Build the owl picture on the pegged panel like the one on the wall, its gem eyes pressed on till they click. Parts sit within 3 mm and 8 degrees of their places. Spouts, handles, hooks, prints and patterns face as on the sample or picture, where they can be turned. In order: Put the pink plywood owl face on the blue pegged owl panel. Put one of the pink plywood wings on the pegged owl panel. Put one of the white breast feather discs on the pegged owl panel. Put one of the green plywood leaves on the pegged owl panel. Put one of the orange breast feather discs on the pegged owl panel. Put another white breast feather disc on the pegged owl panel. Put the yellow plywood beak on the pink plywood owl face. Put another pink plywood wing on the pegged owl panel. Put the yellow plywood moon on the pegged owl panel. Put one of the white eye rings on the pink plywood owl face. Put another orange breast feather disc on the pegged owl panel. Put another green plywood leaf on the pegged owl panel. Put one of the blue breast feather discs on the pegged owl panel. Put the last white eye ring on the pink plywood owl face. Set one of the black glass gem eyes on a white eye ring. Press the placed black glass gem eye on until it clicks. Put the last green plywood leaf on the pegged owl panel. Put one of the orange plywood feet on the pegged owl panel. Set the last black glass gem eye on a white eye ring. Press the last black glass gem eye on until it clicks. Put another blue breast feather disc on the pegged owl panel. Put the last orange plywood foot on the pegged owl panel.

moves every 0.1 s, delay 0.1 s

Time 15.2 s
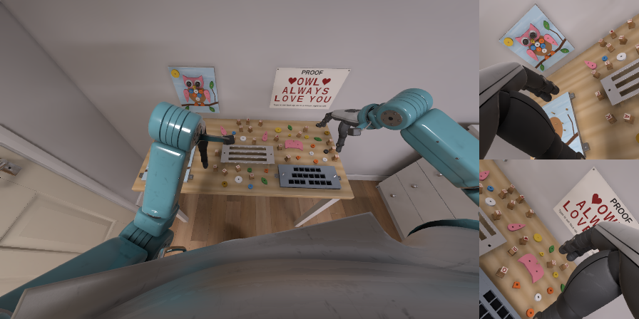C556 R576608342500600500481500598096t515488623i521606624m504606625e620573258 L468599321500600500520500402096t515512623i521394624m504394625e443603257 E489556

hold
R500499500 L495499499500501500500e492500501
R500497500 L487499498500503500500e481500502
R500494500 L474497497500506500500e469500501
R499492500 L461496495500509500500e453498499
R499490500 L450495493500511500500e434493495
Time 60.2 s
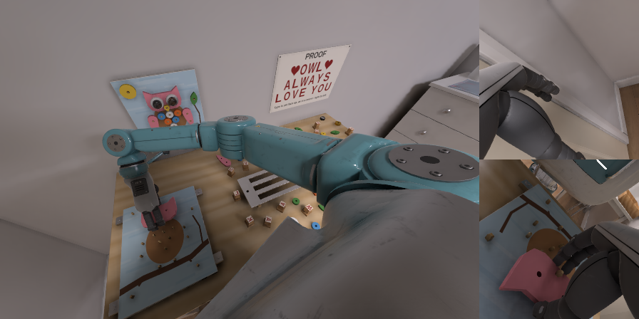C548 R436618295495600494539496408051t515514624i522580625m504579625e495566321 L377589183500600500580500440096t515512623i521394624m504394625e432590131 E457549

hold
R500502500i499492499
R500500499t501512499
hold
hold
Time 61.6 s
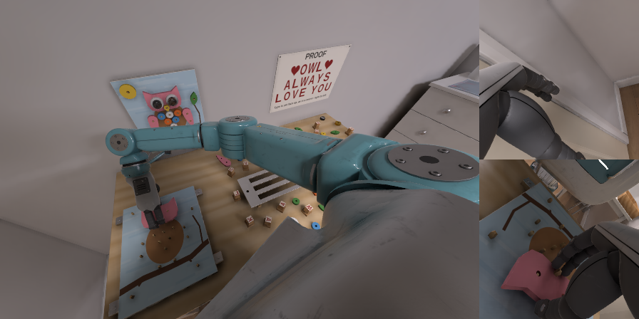C548 R436619296494600493539496408044t514517624i521576625m504575624e495566321 L377589183500600500580500440096t515512623i521394624m504394625e432590131 E457549

R500498497502499498500t500499500i500501500m500503500
R500498497503499498500t500499500i500503500m500504500
R499498498504500497500t500499500i500504500m500504500
R499498499504500496500t500499500i500504500m500504500
R499499499503500497500t500494500i500507500m500507500
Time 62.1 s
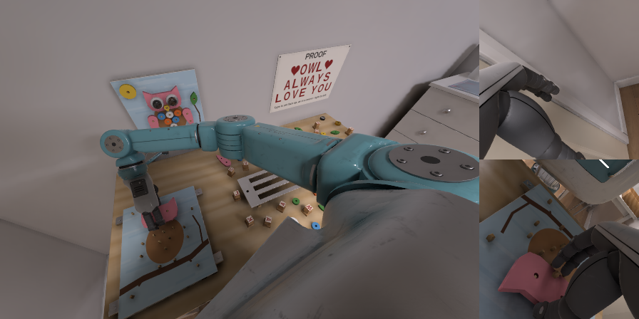C548 R436618295498600498539499408051t514513624i521578625m504578624e493565320 L377589183500600500580500440096t515512623i521394624m504394625e432590131 E457549

Rm500506501
Rt501496500
hold
hold
R505499499
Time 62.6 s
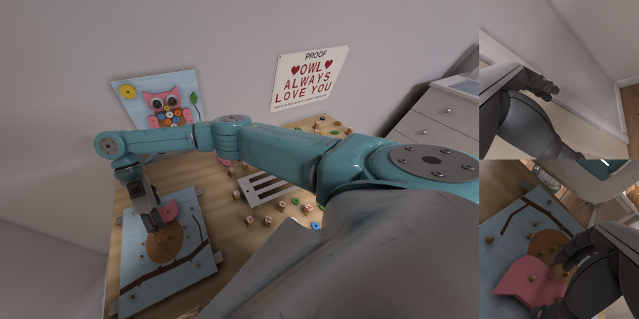C548 R436618295500600500539500408062t515508624i521585625m504585625e492564319 L377589183500600500580500440096t515512623i521394624m504394625e432590131 E457549

R510499498
R516499497
R519500496
R520501496
R517502496
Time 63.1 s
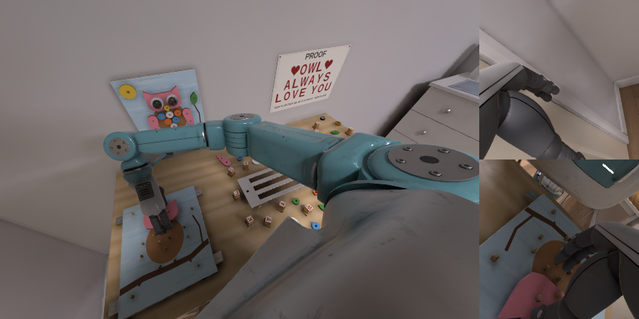C548 R443617293499600500539501408062t515508624i521585625m504585625e498566324 L377589183500600500580500440096t515512623i521394624m504394625e432590131 E457549

R512503497
R507505499
R503505500
R501505500
R500504500500500499500
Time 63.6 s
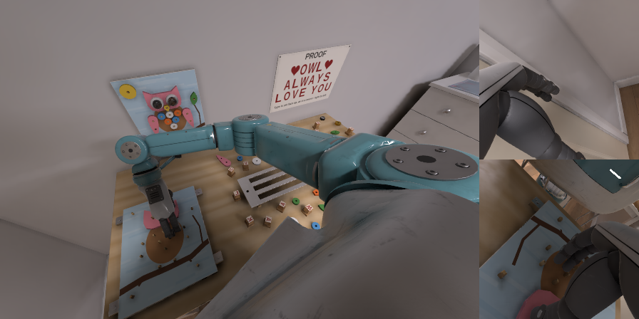C548 R448619292500600500539500408062t515508624i521585625m504585625e503568326 L377589183500600500580500440096t515512623i521394624m504394625e432590131 E457549

R499504500
R499504500
R500504500
hold
hold
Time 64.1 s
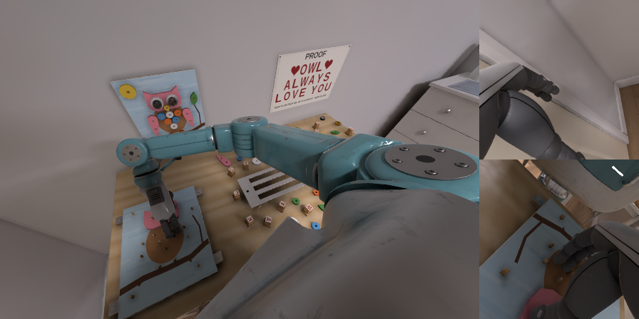C548 R447621293500600500539500408062t515508624i521585625m504585625e503569325 L377589183500600500580500440096t515512623i521394624m504394625e432590131 E457549

R500498500
R500495500t500501500
R500491500
R500488500
R500491500
hold
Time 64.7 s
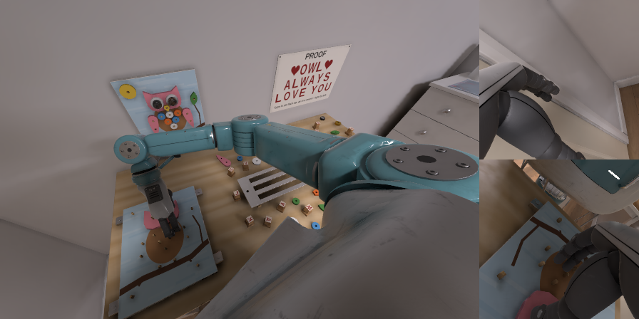C548 R447618292500600500539500408061t515509624i521585625m504585625e503568326 L377589183500600500580500440096t515512623i521394624m504394625e432590131 E457549

hold
hold
R500492500500501500500t500506500i500494500m500494500
R501485502500503500500t500512500i500489500m500489500e503491506
R503485506500510500500t500504500i500497500m500499500e511492510
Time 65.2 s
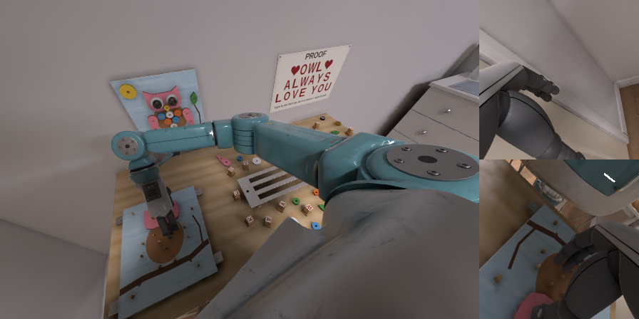C548 R448615292500600500538500407056t515511624i521582625m504582625e503567326 L377589183500600500580500440096t515512623i521394624m504394625e432590131 E457549

R505491511500519500500t500507500i500496500m500499500e522497513
R507496514499525500500t500502500i500497500m500496500e530502515
R508499516499528500500t500503500m500495500e535503515
R508501516500530500500t500502500i500497500m500495500
R508500516500530500500t500504500i500498500m500500499
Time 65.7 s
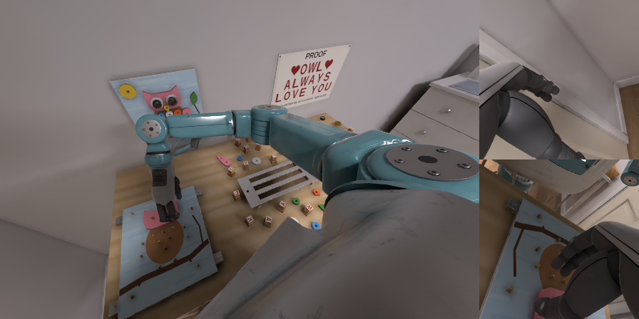C548 R451611299500600500499500400041t515519624i521574625m504575625e514566333 L377589183500600500580500440096t515512623i521394624m504394625e432590131 E457549

R509500516500530500500t500501500m500499500
R509500516500530500500t500503500i500498500m500498500
R508500516500529500500t500507499i500495500m500496500
R508500516500529500500t500499500i500501500m500499500
R508500517500530500500t500498500m500501500
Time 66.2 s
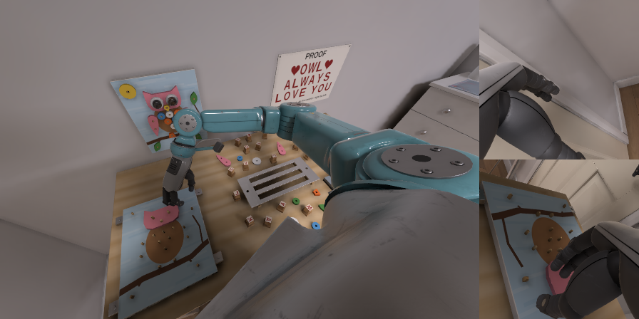C548 R455611307501600500447500415032t515524624i521570625m504572625e533566337 L377589183500600500580500440096t515512623i521394624m504394625e432590131 E457549

R509500517500530500500e532493502
R509500516500529501500e530492501
R508500516500529501500
R508501516499530500500
R508500516499530500500
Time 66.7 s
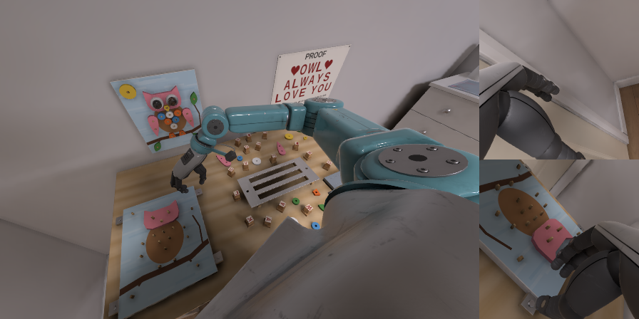C548 R459612316500600500411500455038t515521624i521574625m504573625e550564338 L377589183500600500580500440096t515512623i521394624m504394625e432590131 E457549

R508500516500530500500
R509500516500530500500
R509500516500530500500
R508500516500530500500
R508500516500530500500
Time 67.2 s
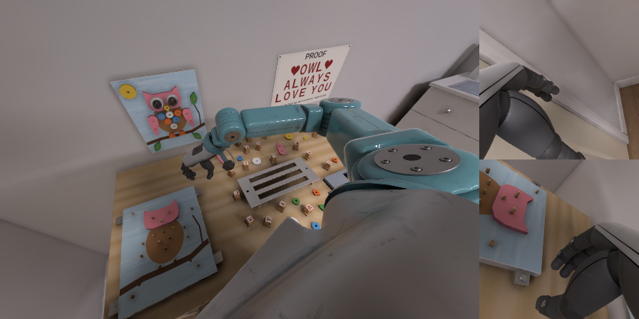C548 R464611325500600500400500509038t515521624i521574625m504573625e559563337 L377589183500600500580500440096t515512623i521394624m504394625e432590131 E457549

R508500516500530500500
R508500516500530500500
R508500516500530500500
R508500516500530500500e493503501
R508500516500530500500
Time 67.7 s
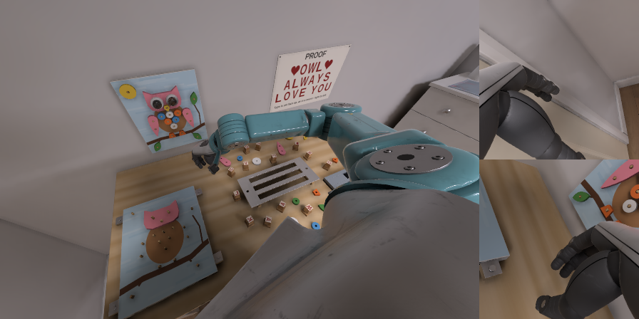C548 R468611333500600500420500560038t515521624i521574625m504573625e560566335 L377589183500600500580500440096t515512623i521394624m504394625e432590131 E457549

R508500516500529499500
R508500516500529499500
R508500516500530500500
R508501516500530500500
R508501516500530500500
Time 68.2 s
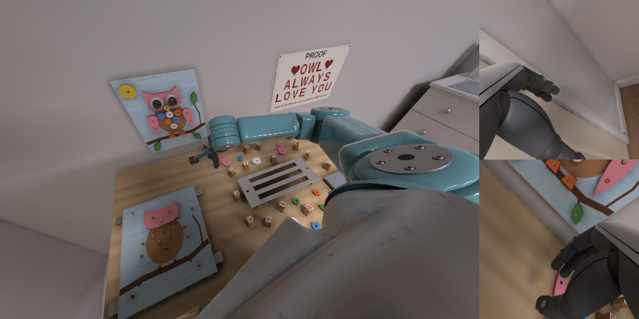C548 R473611343500600499467500595038t515521624i521574625m504573625e553570336 L377589183500600500580500440096t515512623i521394624m504394625e432590131 E457549

R508500516500530500500
R508500516500529499500e482504500
R508500516500529499500e482503500
R507500515501529500500e483500501
R507501514501527500500e485489505
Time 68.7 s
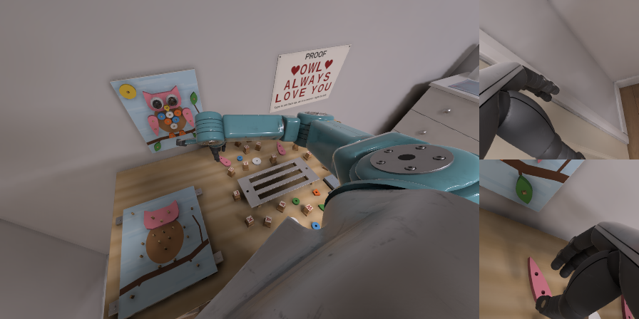C548 R477612351500600500521501598038t515521624i521574625m504573625e544572336 L377589183500600500580500440096t515512623i521394624m504394625e432590131 E457549

R506506512500521499500e489487506
R504511509500515500500e492494503
R502512504500508500500e496499501
R501509501e499498500
R500505500
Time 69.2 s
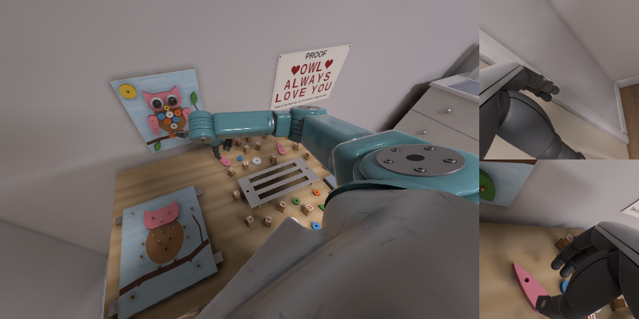C548 R479616355500600500544500590038t515521624i521574625m504573625e541568337 L377589183500600500580500440096t515512623i521394624m504394625e432590131 E457549

hold
R500501500
hold
R500501500
R500506502500501500500
R501513503
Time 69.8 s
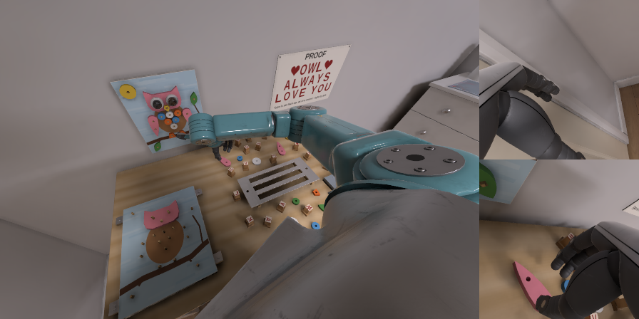C548 R479617355500600500544500590038t515521624i521574625m504573625e541569337 L377589183500600500580500440096t515512623i521394624m504394625e432590131 E457549

R501521503500501500500
R501525502500501500500
R500520501
R500511500
R500504500
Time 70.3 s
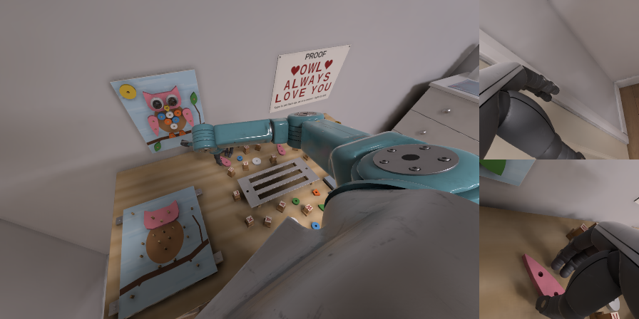C548 R480627356500600500545500589038t515521624i521574625m504573625e541573335 L377589183500600500580500440096t515512623i521394624m504394625e432590131 E457549

hold
hold
Rt500505500i500496500m500495500
hold
hold
R500501500t500504500i500496500m500495500
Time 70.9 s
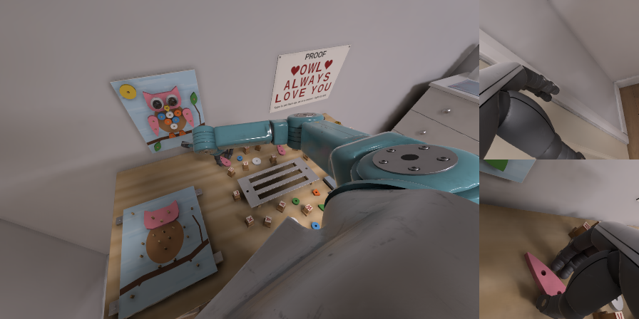C548 R480627356500600500545500589032t515523624i521570625m504569625e541573335 L377589183500600500580500440096t515512623i521394624m504394625e432590131 E457549

Rt500504500i500496500
Rt500504500i500496500m500495500
Rt500505500i500496500m500495500
Rt500501500i500501500m500495500
Rt500506499i500498500m500500499
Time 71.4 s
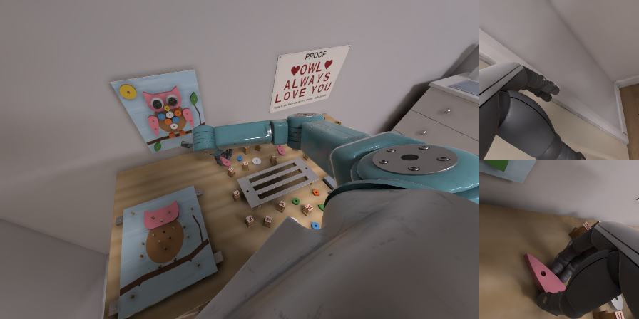C548 R480627356500600500545500589026t515525625i521566625m504564625e541573335 L377589183500600500580500440096t515512623i521394624m504394625e432590131 E457549

Rt501511498i500496499m500499499
Rt501516496i500492498m500497498
Rt501514496
Rt501514496i500491498m500494498
hold
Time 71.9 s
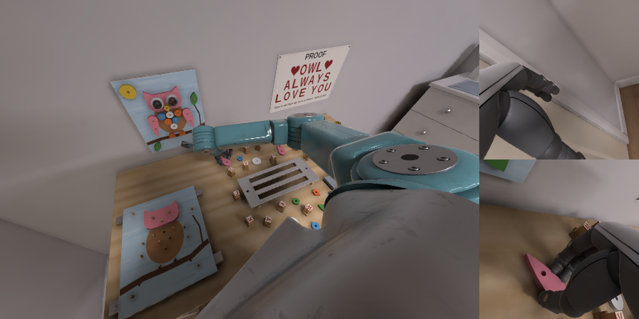C548 R480627356500600500545500589023t515527624i521566625m504565625e541573335 L377589183500600500580500440096t515512623i521394624m504394625e432590131 E457549

hold
R500493500
R499484498500499500500
R495472492500493500500e501487506
R490467484500486500500
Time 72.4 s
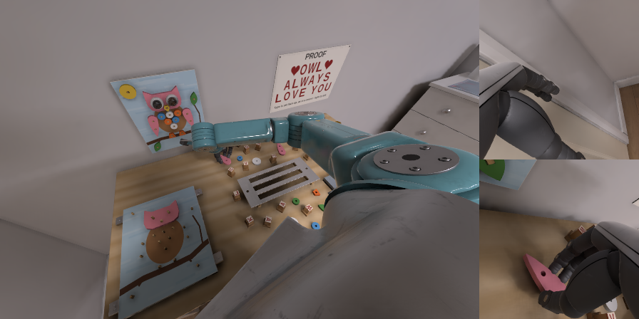C548 R479623356500600500544500590023t515527624i522565625m504564625e541572336 L377589183500600500580500440096t515512623i521394624m504394625e432590131 E457549

R486471476500479500500
R482479470500474500500
R480488467500472500500
R480496466500471500500
R480499466499471500500e495497501
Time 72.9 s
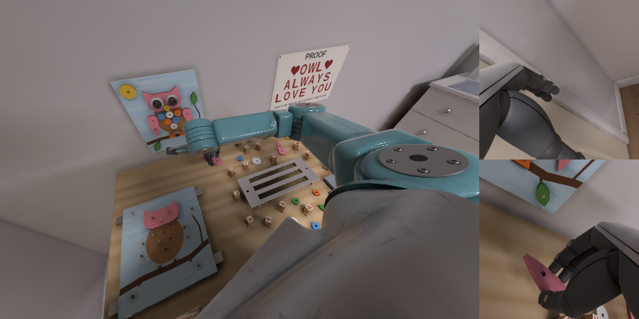C548 R471611341500600500503500600023t515527624i522565625m504564625e540567338 L377589183500600500580500440096t515512623i521394624m504394625e432590131 E457549

R480500467499472500500
R480500467500472500500
R480500467500471500500
R480500467500471500500
R481500467499472500500
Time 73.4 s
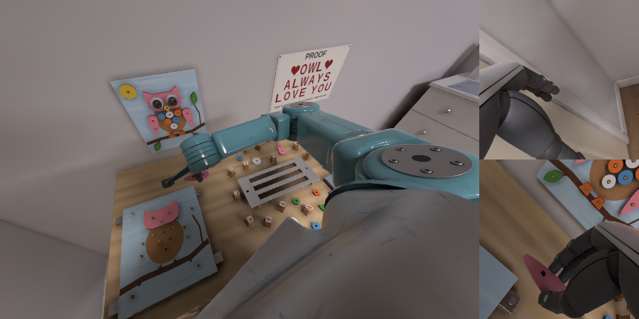C548 R459611322500600501447500585023t515527624i522565625m504564625e536567338 L377589183500600500580500440096t515512623i521394624m504394625e432590131 E457549

R480500466499472500500e490497500
R480500466499471500500e489496500
R480500467500471501500e488497500
R481500468500472501500e487498499
R481500467499472500500
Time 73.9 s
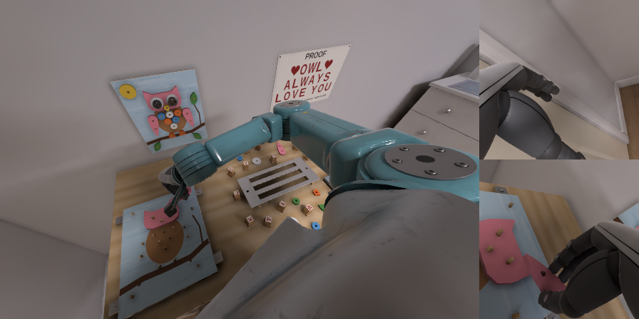C548 R450611306500600500414500551023t515527624i522565625m504564625e531566337 L377589183500600500580500440096t515512623i521394624m504394625e432590131 E457549

R480500467499471500500
R480500466500471500500
R480500467500472500500
R480500467499472500500
R480500467499472501500e476492494
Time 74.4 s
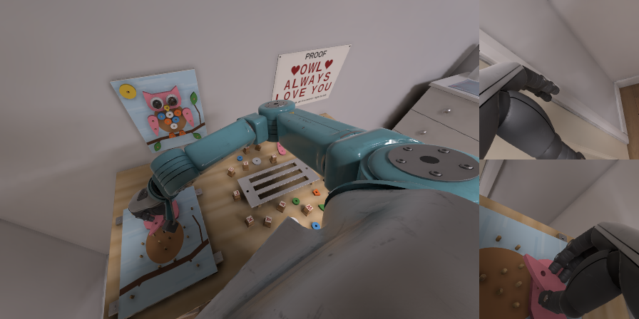C548 R439611288501600500400501501023t515527624i522565625m504564625e521565336 L377589183500600500580500440096t515512623i521394624m504394625e432590131 E457549

R481501468500472501500
R482503470500474501500
R486511477500480500500
R491518485500487500500
R496517493500493500500
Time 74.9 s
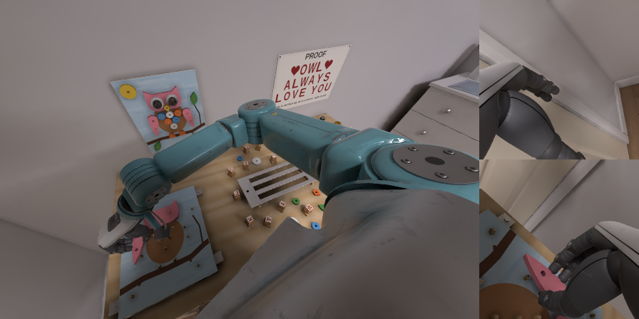C548 R430616273500600500410500457023t515527624i522565625m504564625e507563330 L377589183500600500580500440096t515512623i521394624m504394625e432590131 E457549

R499511498
hold
R500502500
R500500500
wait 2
R500502500500501500500
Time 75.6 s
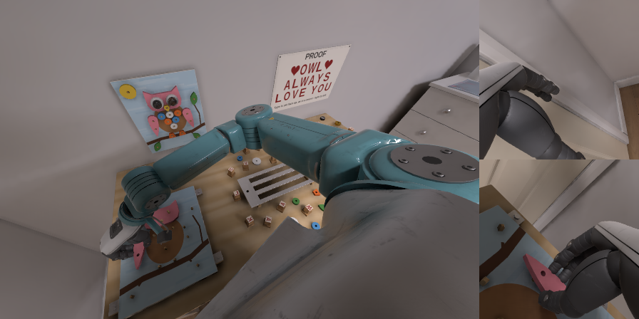C548 R429619272500600500411500455023t515527624i522565625m504564625e506565329 L377589183500600500580500440096t515512623i521394624m504394625e432590131 E457549

R499504500
R499504500499501500500
R500503500
R500503500
R500504500
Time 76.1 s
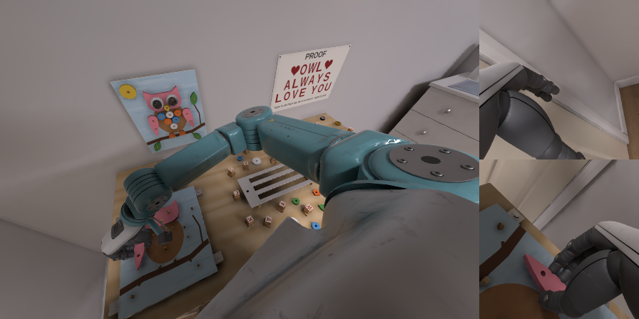C548 R429620272500600499410500456023t515527624i522565625m504564625e507566329 L377589183500600500580500440096t515512623i521394624m504394625e432590131 E457549

R500506500
R500508500
hold
hold
hold
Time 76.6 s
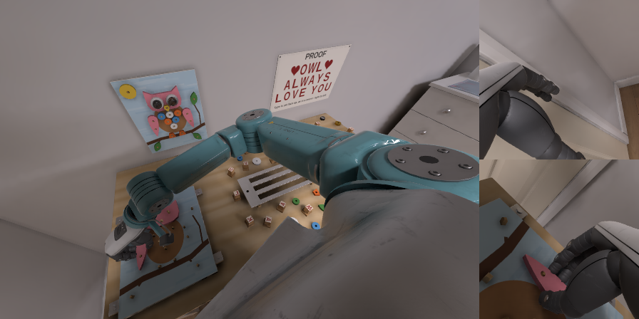C548 R429623272500600499410500456023t515527624i522565625m504564625e507568329 L377589183500600500580500440096t515512623i521394624m504394625e432590131 E457549

Rt501507499i499496499m501497499
R500499500t501500500i500499500m500499500
R500498500t500499500i500501500m500501500
R500496500t500499500i500502500m500502500
R501491500t500498500i500503500m500503500
R500485500t500498500i500503500m500503500
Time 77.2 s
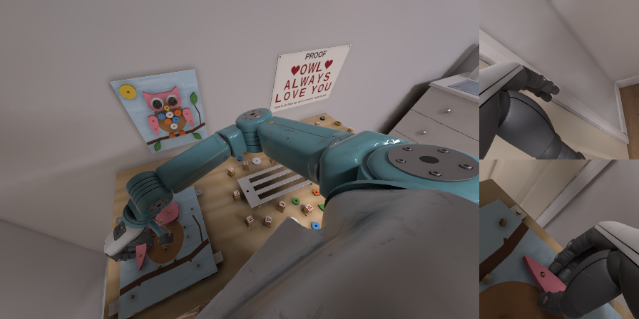C548 R429622272500600499410500456027t515525625i521567626m504566625e507567329 L377589183500600500580500440096t515512623i521394624m504394625e432590131 E457549

R500479501i500503500m500504500
R500477500
R500482500
R500490500
R500495500
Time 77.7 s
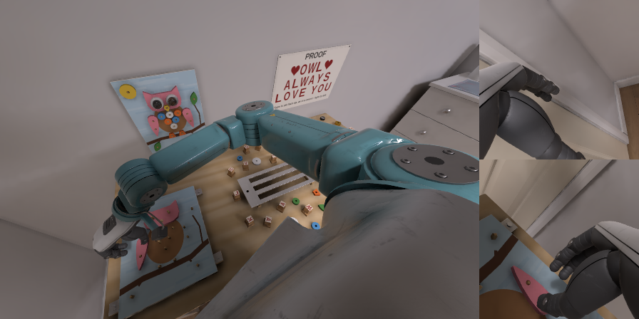C548 R429613272500600499410500456032t515523625i521570626m504570626e506562330 L377589183500600500580500440096t515512623i521394624m504394625e432590131 E457549

hold
hold
hold
B499499496
B496497484
B492493467
